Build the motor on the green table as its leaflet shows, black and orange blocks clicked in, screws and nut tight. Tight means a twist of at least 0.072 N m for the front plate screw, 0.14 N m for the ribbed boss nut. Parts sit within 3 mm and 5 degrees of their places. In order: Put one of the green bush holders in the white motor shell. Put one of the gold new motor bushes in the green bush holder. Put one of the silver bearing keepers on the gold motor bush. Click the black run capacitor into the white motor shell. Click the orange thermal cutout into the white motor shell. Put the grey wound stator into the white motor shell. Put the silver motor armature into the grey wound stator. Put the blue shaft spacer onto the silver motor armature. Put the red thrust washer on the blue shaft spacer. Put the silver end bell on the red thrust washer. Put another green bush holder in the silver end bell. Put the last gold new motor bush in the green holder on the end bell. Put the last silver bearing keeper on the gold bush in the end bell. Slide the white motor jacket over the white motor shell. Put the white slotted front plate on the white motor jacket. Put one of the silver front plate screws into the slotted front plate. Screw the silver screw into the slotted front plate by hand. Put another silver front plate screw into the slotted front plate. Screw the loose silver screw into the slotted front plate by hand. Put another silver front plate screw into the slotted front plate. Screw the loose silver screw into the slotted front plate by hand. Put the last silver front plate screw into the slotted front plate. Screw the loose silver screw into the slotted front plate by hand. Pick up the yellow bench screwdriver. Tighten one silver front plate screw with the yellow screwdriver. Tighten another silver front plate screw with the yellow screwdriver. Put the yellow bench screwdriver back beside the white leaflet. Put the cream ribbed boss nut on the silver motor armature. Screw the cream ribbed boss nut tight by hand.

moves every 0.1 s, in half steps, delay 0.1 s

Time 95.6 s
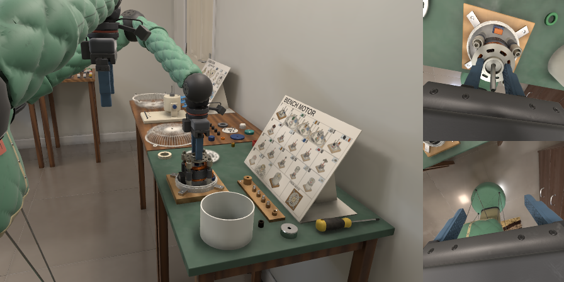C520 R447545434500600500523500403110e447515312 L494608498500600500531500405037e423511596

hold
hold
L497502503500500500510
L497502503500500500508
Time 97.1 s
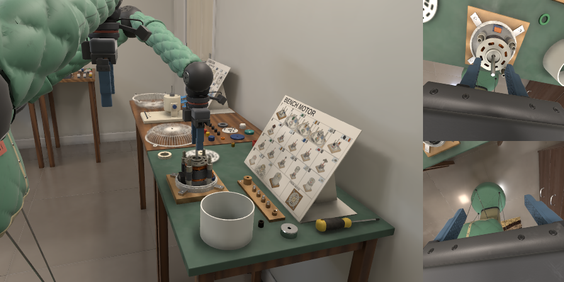C520 R447545434500600500523500403110e447515312 L494592498500600500530500405045e419505596

L547436469e530490455
L565484456e554510440
L576524453e568528432
L573558455
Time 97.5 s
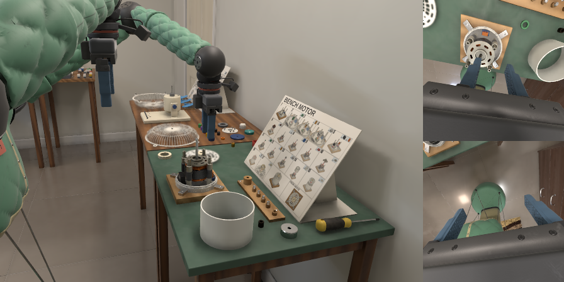C520 R447545434500600500523500403110e447515312 L506588490499600500530500405045e428505585

L562572462
L556584464e565558443
L550586467e560558445
L548588466e559566446
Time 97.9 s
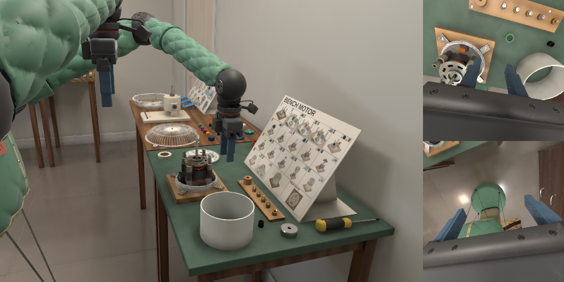C520 R447545434500600500523500403110e447515312 L519604482499600500531500405045e439514574

L546590471e554570450
L536588477e547568456
L522576486e535556467
L509554495
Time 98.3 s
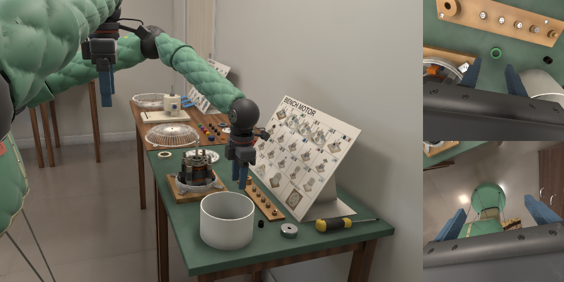C520 R447545434500600500523500403110e447515312 L527622477499600500531500405045e448525567

L502528499
L498510501
hold
hold
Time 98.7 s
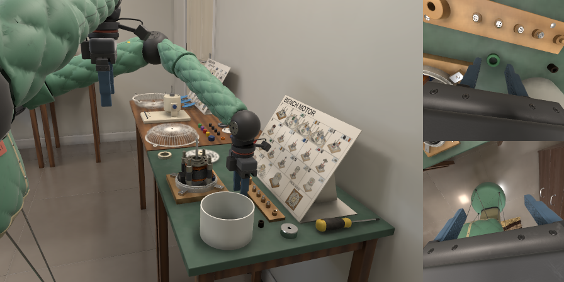C520 R447545434500600500523500403110e447515312 L528626476500600500530500405045e449527566

L496518501
L494536500
L494534500
L497516500
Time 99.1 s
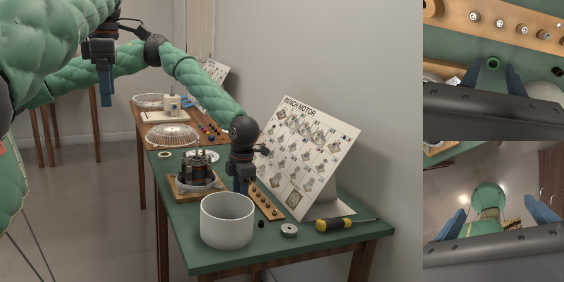C520 R447545434500600500523500403110e447515312 L527632476500600500531500405045e450531566

hold
hold
L497496503500500500460
L497496503500500500460
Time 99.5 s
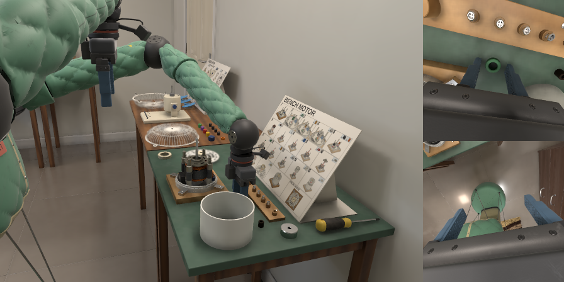C520 R447545434500600500523500403110e447515312 L527633476500600500531500405045e450531566

L498496501500500500460
L498496501500500500471
hold
hold
hold
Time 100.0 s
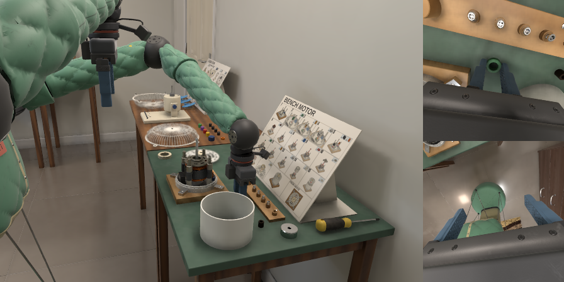C520 R447545434500600500523500403110e447515312 L527633476499600500531500405027e450531566

hold
L498478501e504496489
L496454501
L490424504
L481408511e482466513
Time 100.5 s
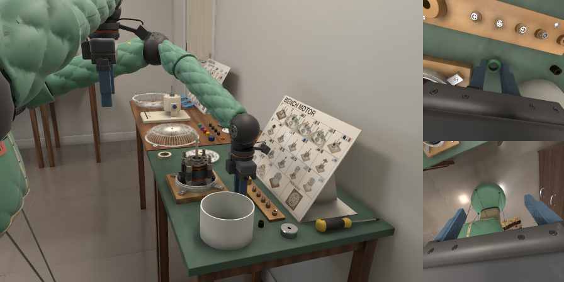C520 R447545434500600500523500403110e447515312 L527625477500600500531500405027e448526567

L470400521e473456524
L458406528500500500500e467456532
L450412533e463460537
L444414536e459460541
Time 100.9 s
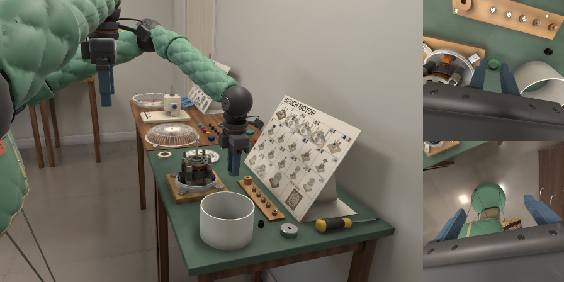C520 R447545434500600500523500403110e447515312 L519606482500600500530500405027e439514574

L442416537e459464541
L441418538e457468542
L436422542e453470546
L432434544e451474548
